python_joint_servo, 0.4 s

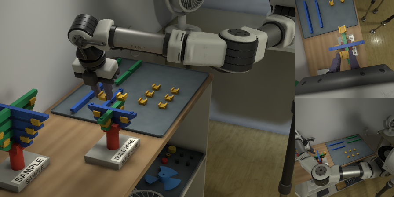R joints -61 94 86 72 65 98 99, 773 178 209, -15 -35 -92, -92 39 0, 25. Torso joints 678. Base. Camera 647 1374 814, 0 -89 -46, -100 -1 1
arm.servo_j([-1.058, 1.638, 1.506, 1.261, 1.137, 1.716, 1.722])
arm.gripper.move(0.025)
torso.move(0.678)
base.move(0.000, 0.000, 0.000)

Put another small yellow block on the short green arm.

arm.servo_j([-1.014, 1.609, 1.539, 1.042, 1.190, 1.748, 1.902])
arm.gripper.move(0.000)
